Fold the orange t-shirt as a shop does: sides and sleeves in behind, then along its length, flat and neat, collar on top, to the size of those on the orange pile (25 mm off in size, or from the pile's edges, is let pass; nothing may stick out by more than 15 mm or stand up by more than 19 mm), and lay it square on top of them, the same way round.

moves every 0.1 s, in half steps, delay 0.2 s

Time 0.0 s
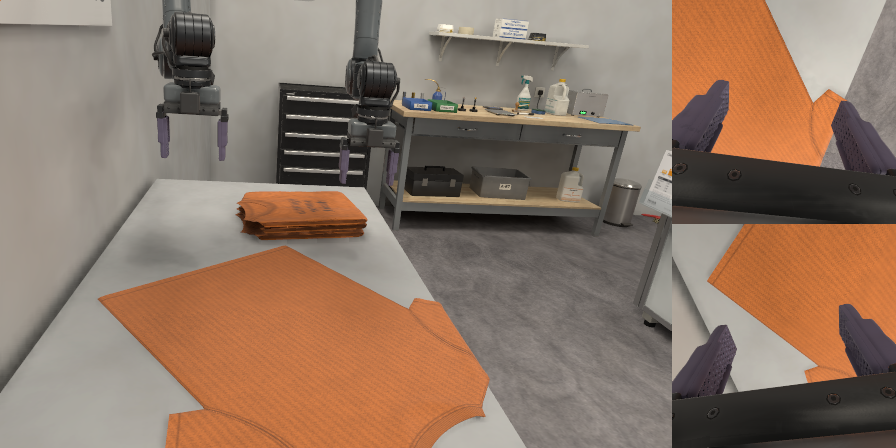C520 R441561487500600500599500513094e411522571 L527576520500600500599500513094e525526610

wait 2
Le488500501
hold
Le483500498
Le478500494
hold
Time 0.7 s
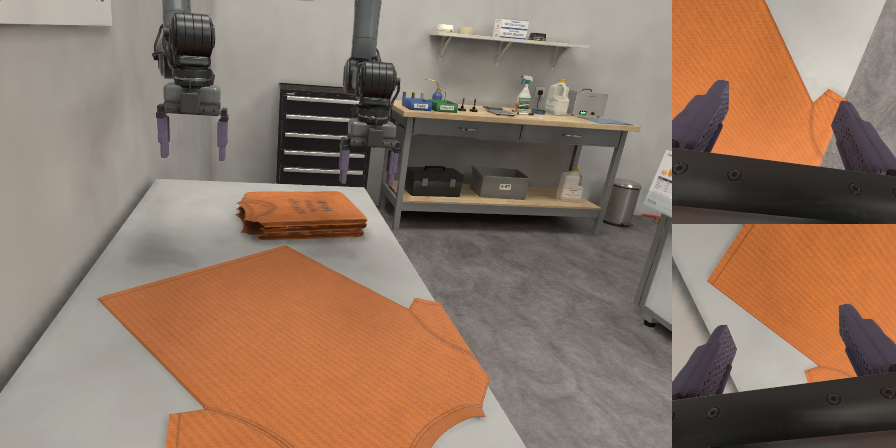C520 R441561487500600500599500513094e411522571 L527576520500600500599500513094e522526610

Le484498492
R504500505500504500500 L506502505497494500500
R509498515500512500500 L515504513490480500500
R518498527500516500500 L526508523484470502500
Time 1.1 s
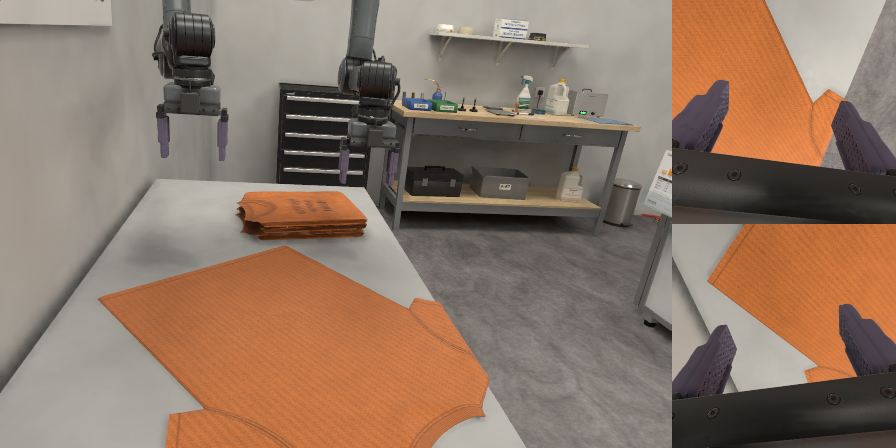C520 R441561488500600500599500513094e411521572 L527576520500600500599500514094e519526610

R520498530500518500500 L530508525482468503500
R518498527500520500500 L528508524484468502500
R517498525500520500500 L528508524484466502500
R516498528500518500500 L530508525483466501500
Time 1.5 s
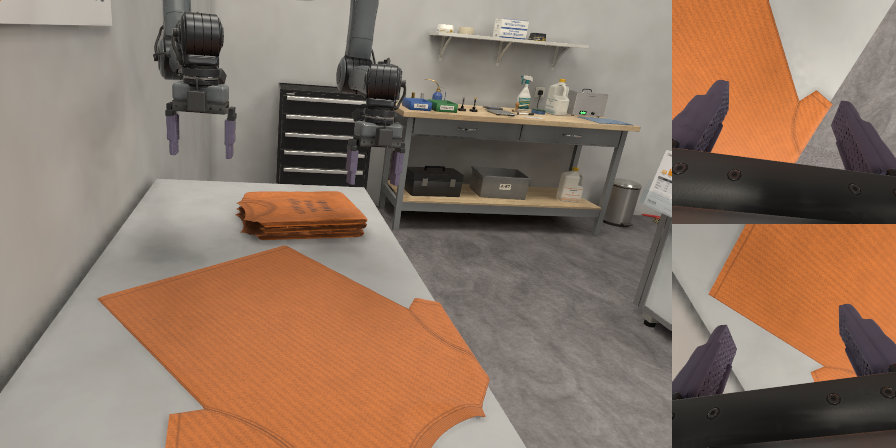C520 R445560493500600500600500500094e410523575 L532577525500599488594504535094e519526622

R518498527500518500500 L530506525483468501500
R520498525500518500500 L528506524482468503500e501490550
R518496527500518500500 L527508522482468506500e483490543
R516498528502520499500 L528508524483468508500e467488538
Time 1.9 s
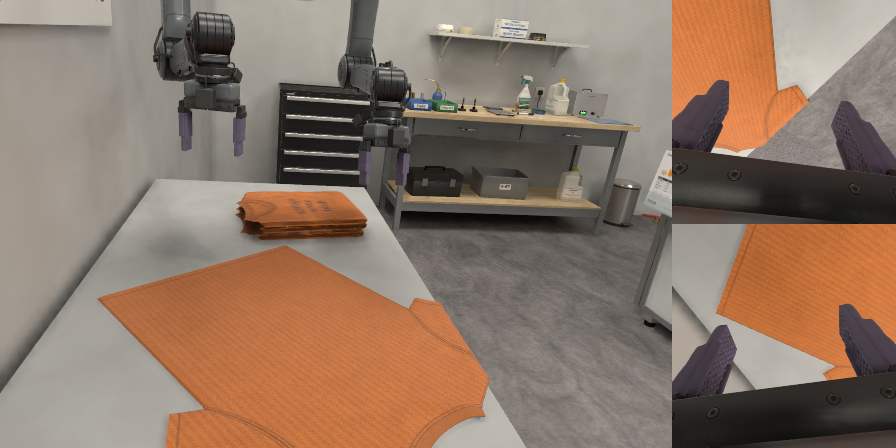C520 R449560499500600500599500485094e408524578 L539579530503597476582511557094e520524633

R517498525502520499500 L527508525482470509500e457486533
R520496525500518500500 L528506524482470509500e451484528
R519498528500518500500 L530506525482468509500e451484522
R516498528500518500500 L528506526482468509500e472486526
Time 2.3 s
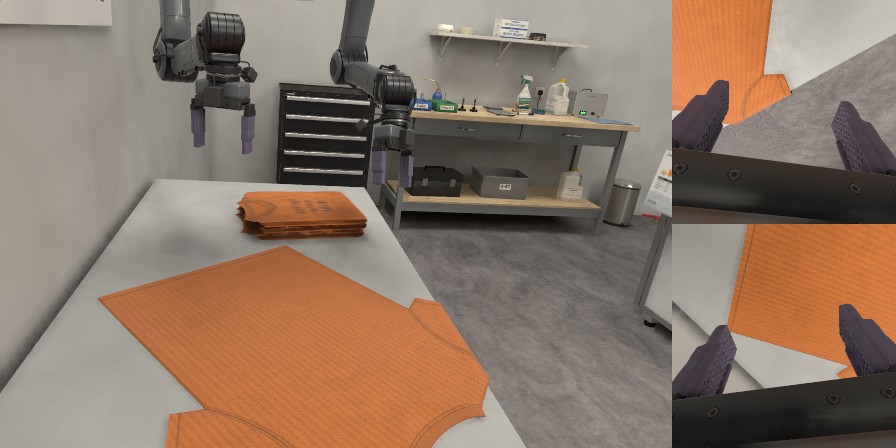C520 R453559505500600500596500470094e407524580 L545580536505593464565525572094e510521640

R518498527500518500500 L530506525483470508500e498486537
R520498525500520500500 L531506524482470509500e504486535
R520496525500520500500 L528506524481472512500e506488534
R518496527500518500500 L527506525481474515500e506488531
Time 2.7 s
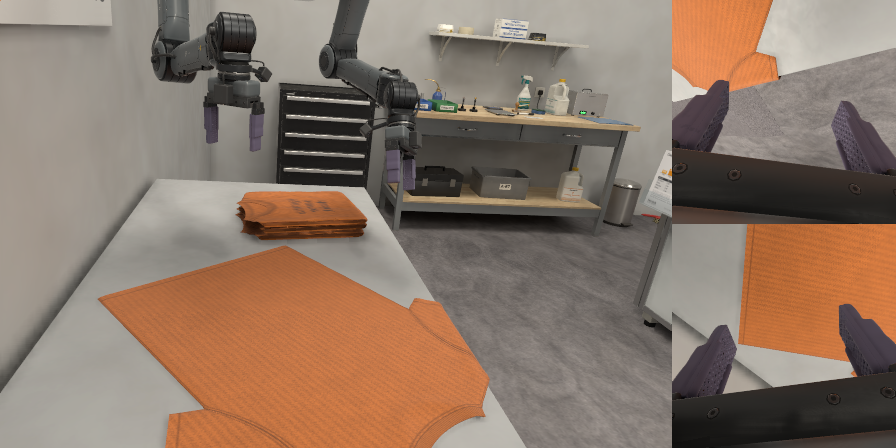C520 R457559511500600500590500457094e405525582 L551581541508588453544539581094e507518647

R518498527500518500500 L530506525479474516500e494488522
R518498527502520499500 L530506525479472516500e493488520
R516498528502518499500 L527506525479472516500e508488530
R519498528500518500500 L530504525481474515500e504488525
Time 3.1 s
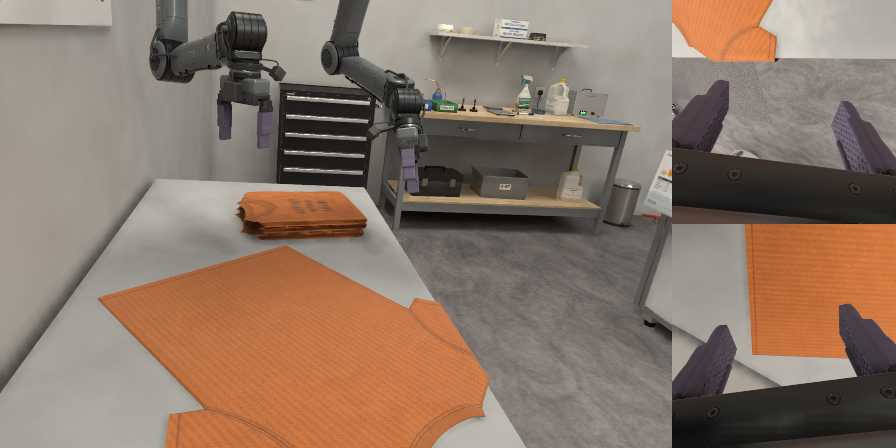C520 R461558517500600499583500444094e403525583 L558583547510581442521556580094e507515652

R518498527500520500500 L531506527481474515500e490490513
R518496524500520500500 L527506525479474516500
R518498527500518500500 L528506526479476519500
R518498527500518500500 L530504525479478519500
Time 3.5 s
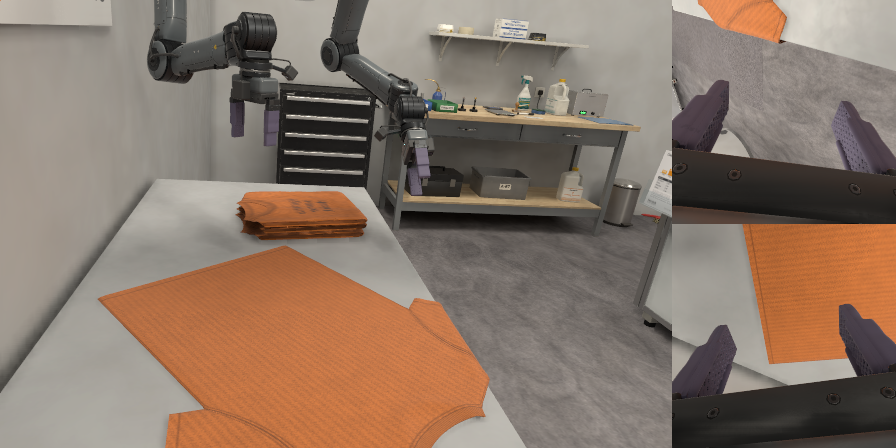C520 R465557523500600500573500432094e402525583 L564584552514572432497569573094e506513656

R518496527500518500500 L530504525477478520500
R518496527500518500500 L528506526479478521500
R519498528502520499500 L530506525479480521500
R518498527502520499500 L530504525477480520500
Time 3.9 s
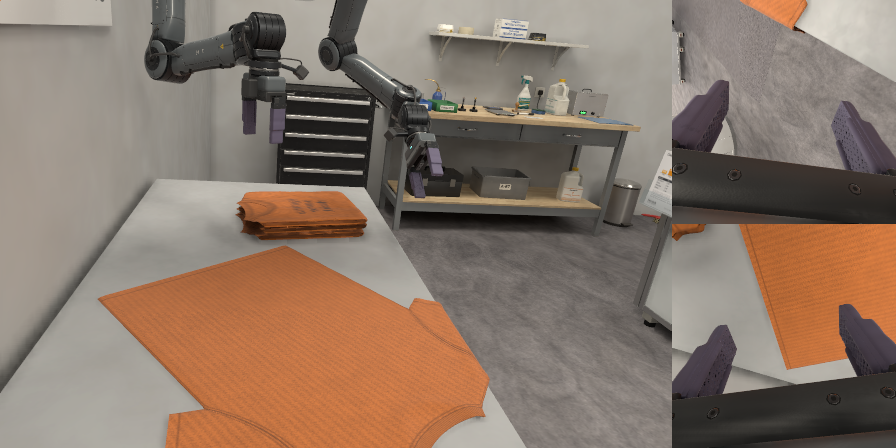C520 R469557529500600499563500422094e401525582 L571585558517563424474577558094e506513656

R520496525500520500500 L530504525477478520500
R518496527500518500500 L528504526479480521500
R518498527500518500500 L528504526477484523500
R519498528500520500500 L531504527477484523500
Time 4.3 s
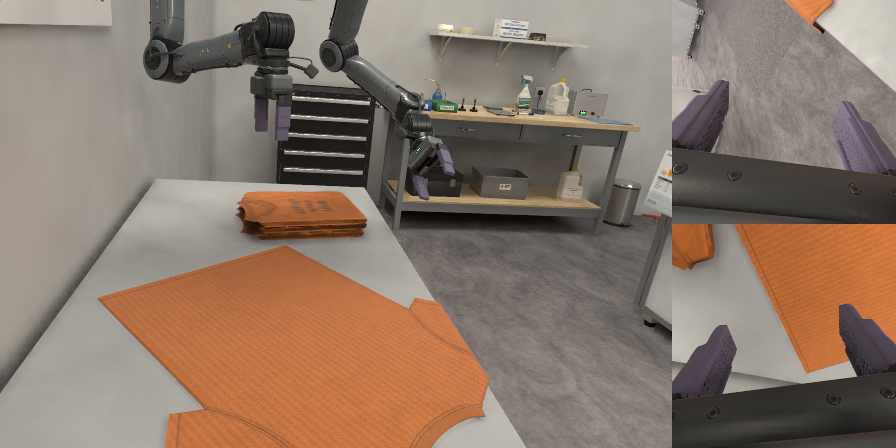C520 R473556535500600500550500413094e401525581 L577586564520552417453580538094e508513656

R519498528500520500500 L531504527478484524500
R518498527500518500500 L528504526477486526500
R518498527500518500500 L529504528476486524500
R519496528500520500500 L531504527477486523500
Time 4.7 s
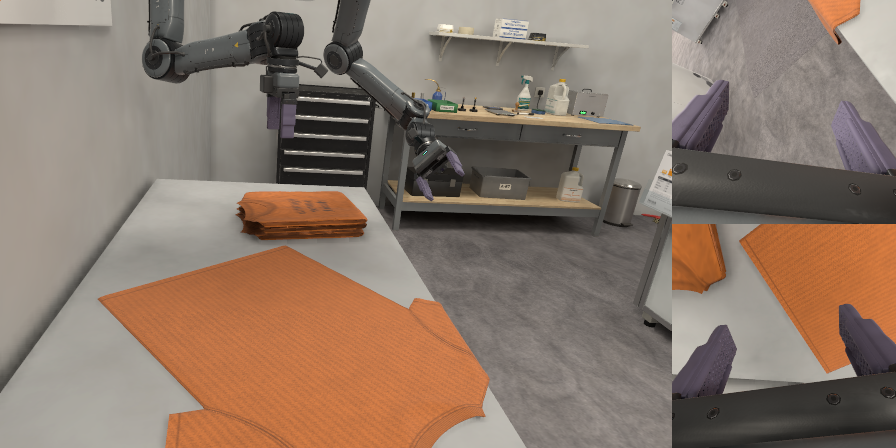C520 R477556541500600499537499407094e401524580 L584587570522540411435574518094e513515655

R519496528502520499500 L529506528477486523500
R520496525502518499500 L529504528476488524500
R518498527501518502500 L529504528475490527500
R519498528500520500500 L531504527475494527500
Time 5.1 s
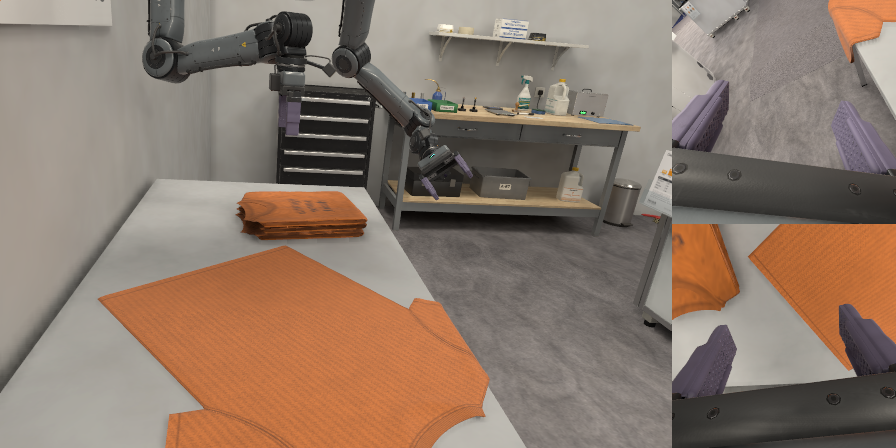C520 R481555547500600500522500402094e403524579 L590588577526528407422562497094e520517653

R519498528500520500500 L529504528475494527500
R519496528500520500500 L529504528477494526500
R520496525500520500500 L527504525476494524500
R518498527500518500500 L528504526474494525500
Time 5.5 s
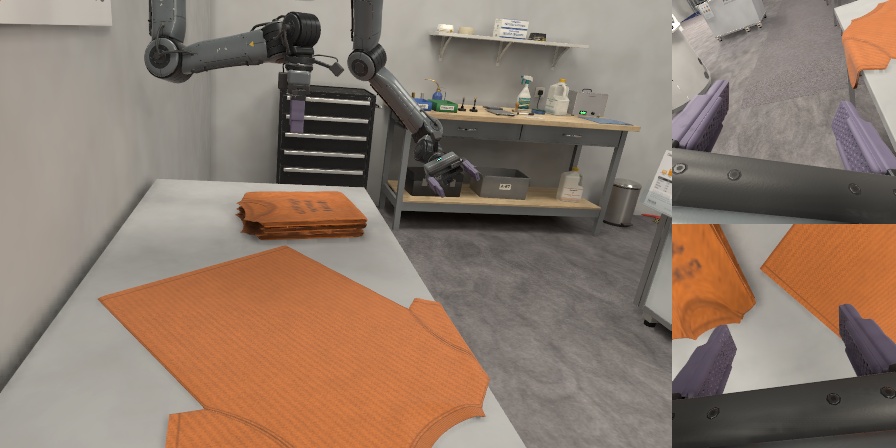C520 R486554553500600500507500400094e405524577 L597589583527514405412543482094e534517651

R519498528500518500500 L529506528475494527500
R516498521502516499500 L527504525481496522500
R507498510 L515500513490498510500
hold
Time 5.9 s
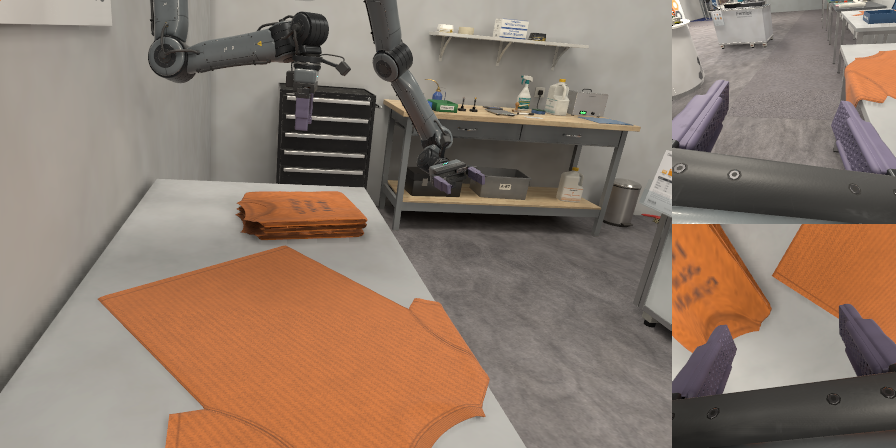C520 R490554559500600500492500400094e407523576 L603590589530502405406520471094e554514644

hold
hold
B500501498
B499503490
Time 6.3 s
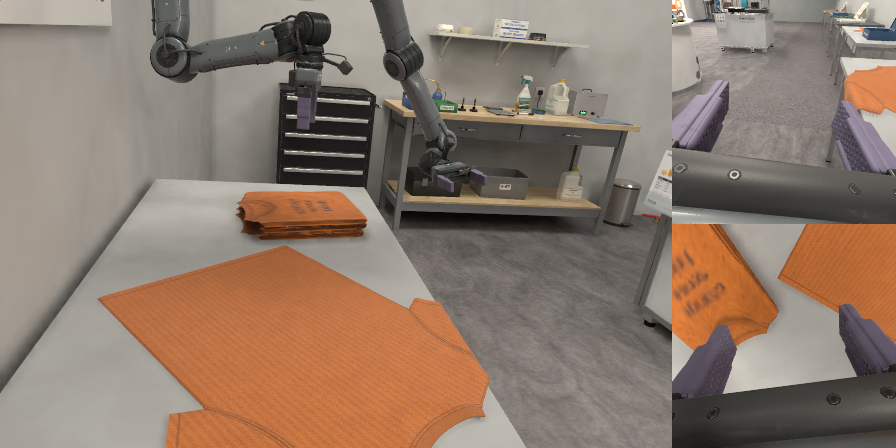C520 R490554560500600500491500400094e408523576 L604590590530500405406517470094e555514644

B497507478
B496511465
B495515454
B494519445
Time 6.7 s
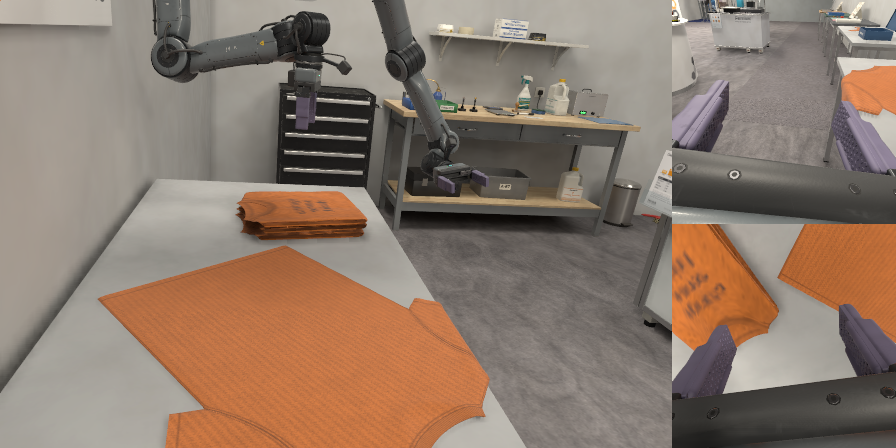C520 R489554560500600500486500401094e408523581 L604590584526500403405517475094e559514639

B493521438
B493523432
B493524428
B493525425
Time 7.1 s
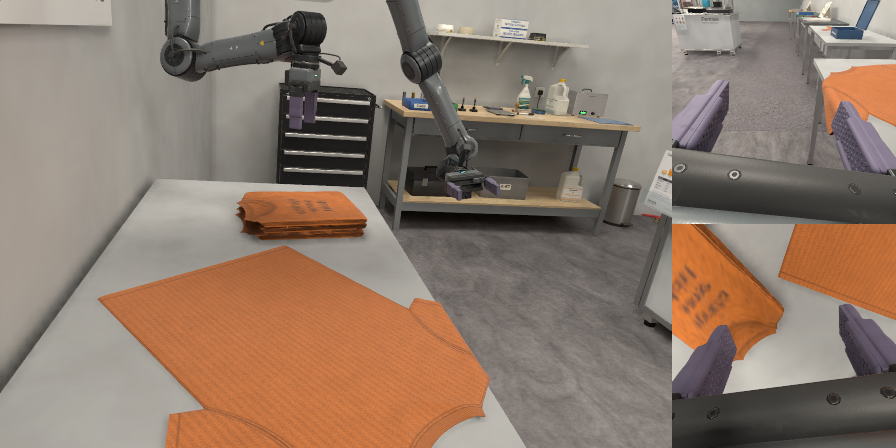C520 R487554559500600500469500405094e411523595 L605590563508500400402518492094e570514624

B492525425
B492524428
B493522432
B494520438
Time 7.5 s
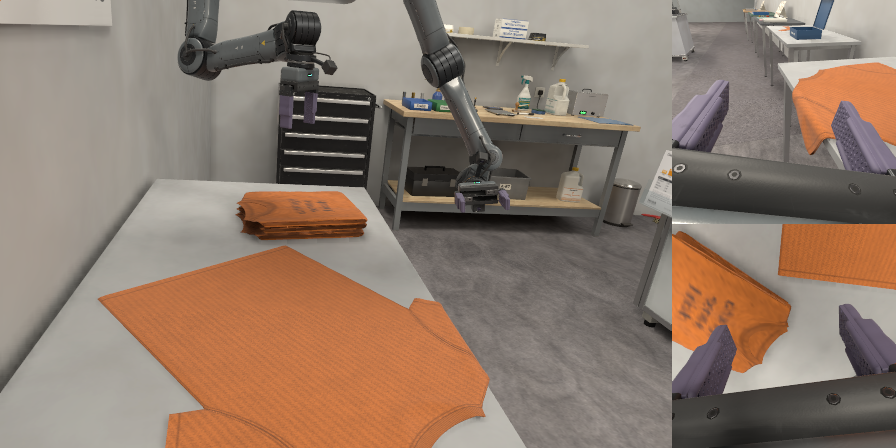C520 R485554559501600500448500415094e419523611 L600590535485500401403518515094e580514603

B495518446
B495515456
B496511466
B497507478
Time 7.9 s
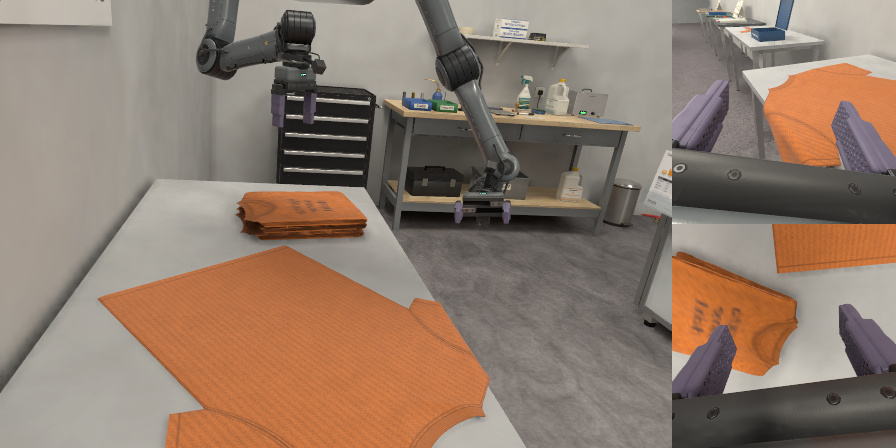C520 R482554559501600500433500426094e426523622 L591590515467500406407517532094e584514586

B499503490
hold
hold
hold
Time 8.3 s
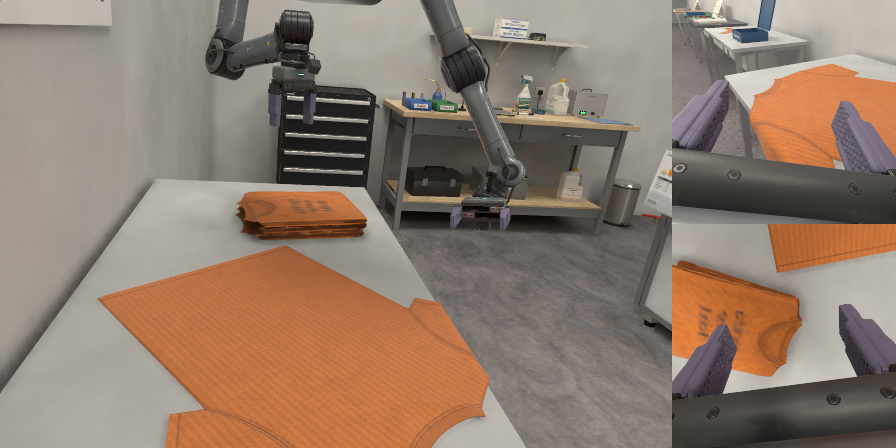C520 R481554559500600500429500430094e428523624 L588590509462500408409517538094e585514582

hold
hold
hold
R500504500 L500504500
R500516500e500516500 L500516500e500516500
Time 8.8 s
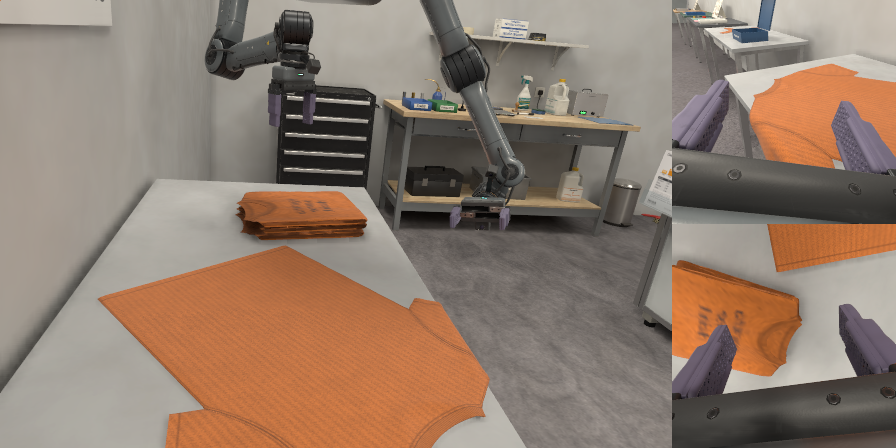C520 R481554559500600500429500430094e428523624 L588590509462500408409517538094e585514582

R500528500e499530498 L500528500e500532503
R500538500e500540500 L498540501e500540500
R500546500e502542503 L500548500e500540490
R500550500e501542504 L502550499e499542488
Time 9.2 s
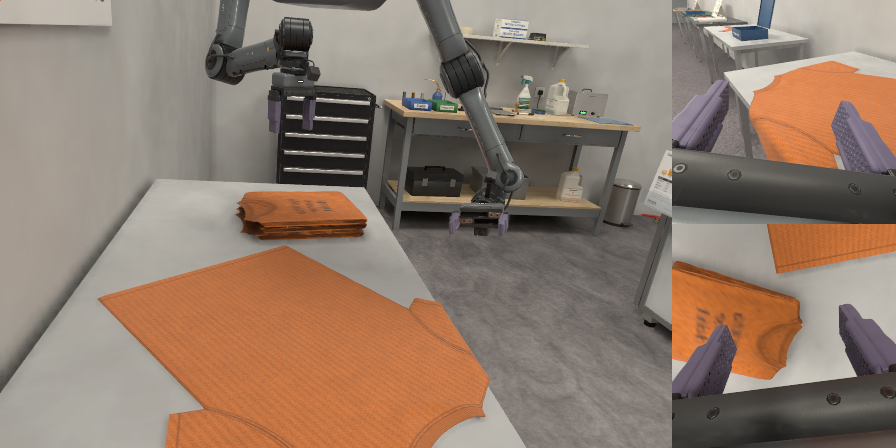C520 R481560559500600500429500430094e428529624 L588596509462500408409517538094e584520582

R500544500e501540502 L500544500e499540496
R500540500e500540500 L500540500e500540500
R500540500e500540500 L500540500e500540500
R500540500e500540500 L500542500e500540500
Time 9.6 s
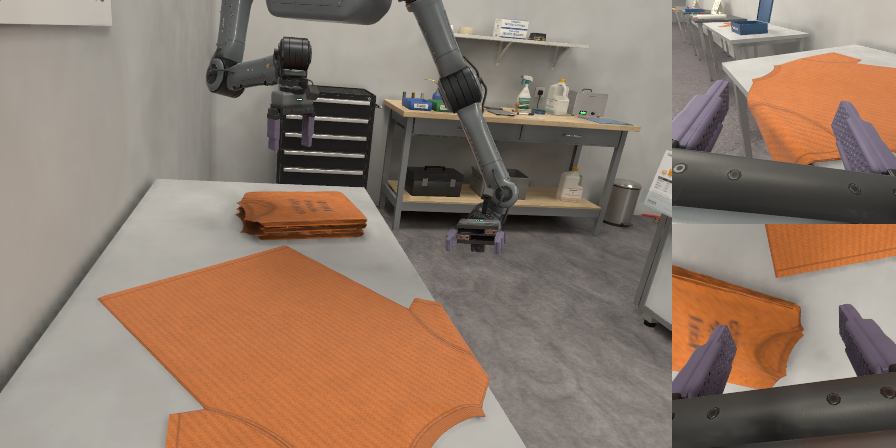C520 R481570559500600500429500430094e429538625 L588606509462500408409517538094e584529580

R500540500e500540500 L501542502e500540500
R500540500e500540500 L501540502e500540500
R500538500e500540500 L502538499e500540500
R500540500e500540500 L502540499e500540500
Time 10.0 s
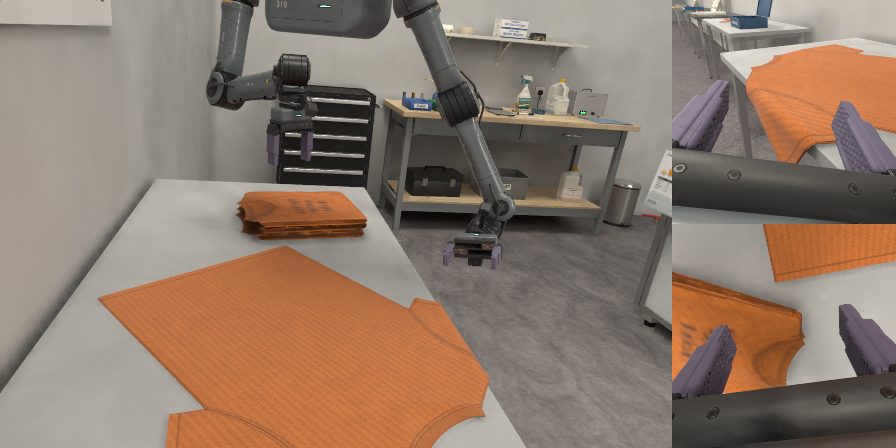C520 R481579559500600500429500430094e429547625 L588615509462500408409517538094e584538580

R500540500e500540500 L500540500e500540500
R500540500e500540500 L500540500e500540500
R500538500e499540498 L500538500e500540503
R500534500e498540497 L500534500e500540507
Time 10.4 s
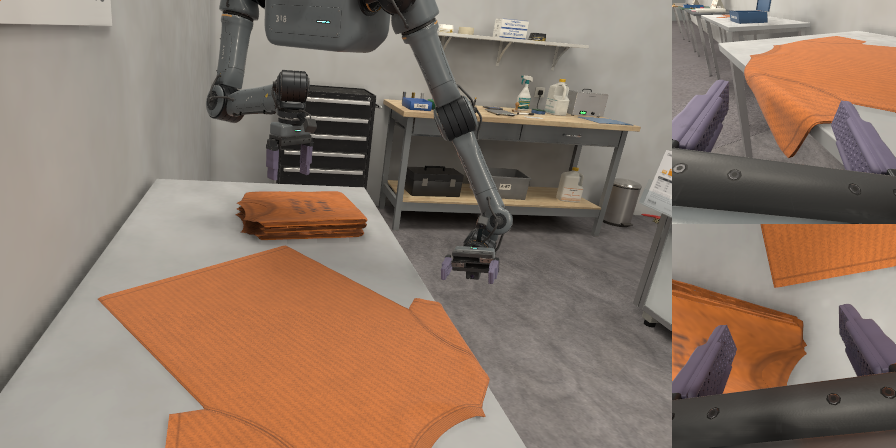C520 R481588559500600500429500430094e429556625 L588624509462500408409517538094e584547580

R500524500e498536494 L500526500e502538516
R500512500e499522496 L500514500e501522512
Re499506498
hold
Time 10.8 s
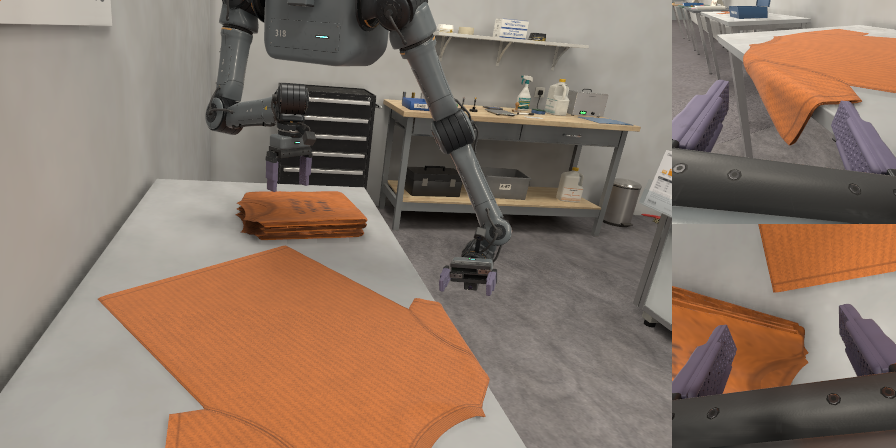C520 R481593559500600500429500430094e428563624 L588630509462500408409517538094e585554582

hold
hold
hold
R500506500 L500504500
R500518500e500516500 L500516500e500516500
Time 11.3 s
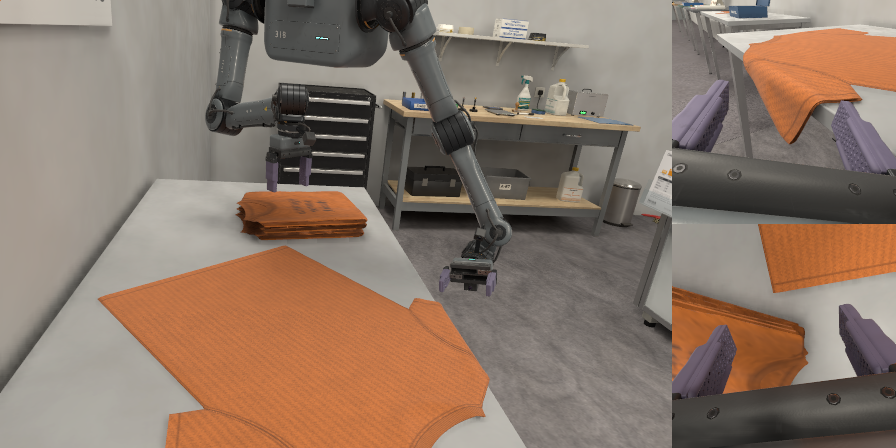C520 R481593559500600500429500430094e428563624 L588630509462500408409517538094e585554582

R500532500e499532498 L500532500e500532503
R500542500e500542500 L498544501e499542496
R500550500e502542506 L498552501e499542486
R500548500e501542504 L500548500e498540491
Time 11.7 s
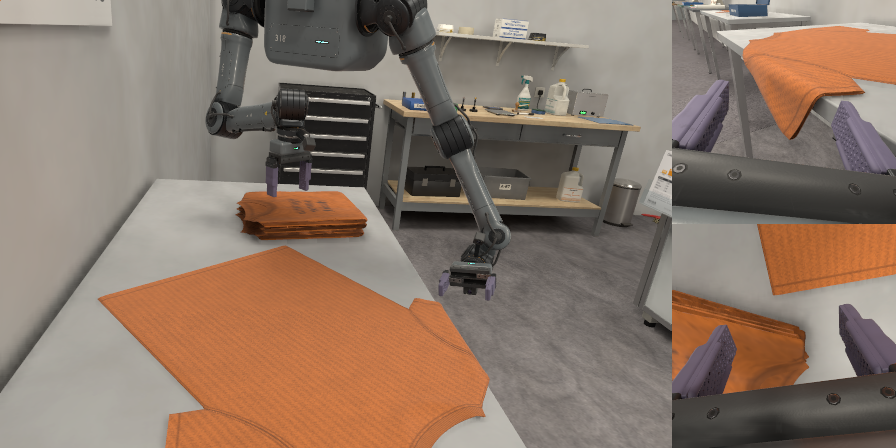C520 R481599559500600500429500430094e428569624 L588635509462500408409517538094e585560581

R500542500e501540502 L500542500e500540497
R500538500e500540500 L501540502e500540500
R500540500e500540500 L502540499e500540500
R500538500e499540498 L502538499e501540502
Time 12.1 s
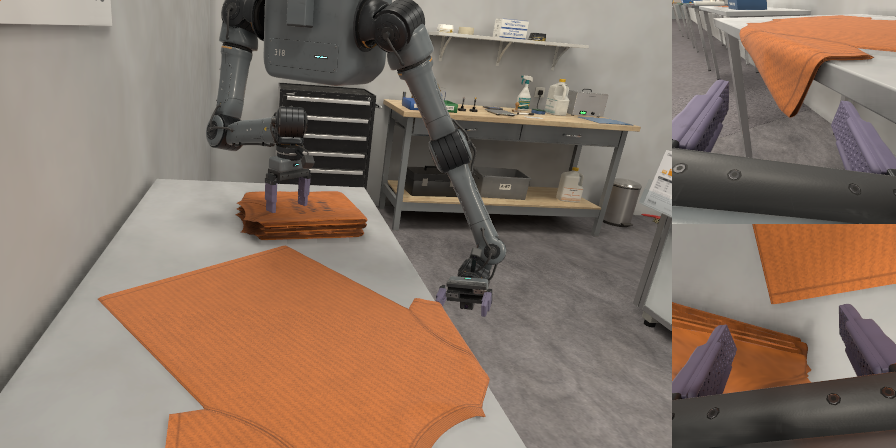C520 R481609559500600500429500430094e429578625 L588645509462500408409517538094e584569580

R500540500e500540500 L500540500e501540502
R500538500e499540498 L500538500e501540504
R500528500e498538494 L500528500e501540514
R500512500e498522494 L500514500e500524513
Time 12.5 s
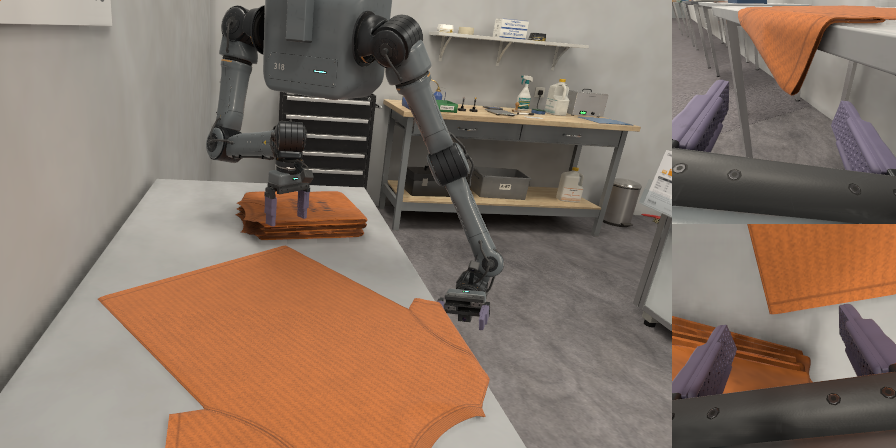C520 R481618559500600500429500430094e428587625 L588654509462500408409517538094e584578580

hold
hold
hold
R500502500
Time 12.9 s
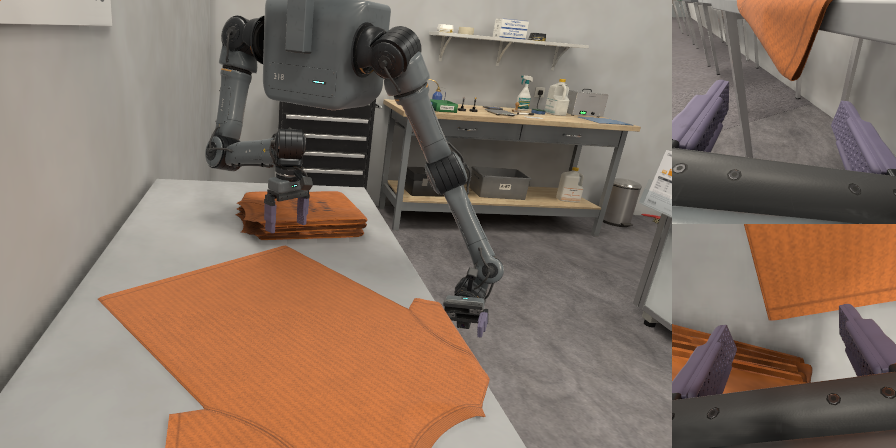C520 R481620559500600500429500430094e428590624 L588657509462500408409517538094e585581582

R500502500500500500495 L500500500500500500496
R500506500 L496500495501502502500
R503512500500500500484 L492498486502502503488
R503518500 L488496474501504504500
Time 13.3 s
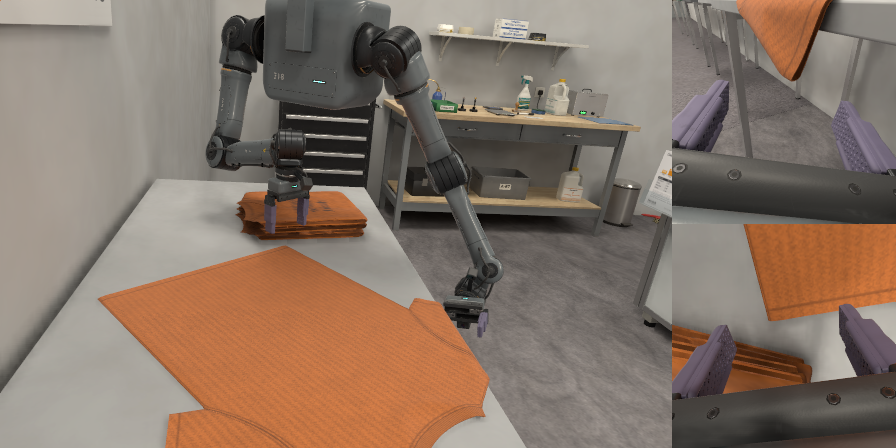C520 R481621559500600500429500430094e428590624 L588657509461500408409517538094e585581582

R503524500500502500472 L483496468502508506489
R502526499 L480494465504508505500
R503526500500502500492 L479496463505506506493
R501524502 L479498463503506508500
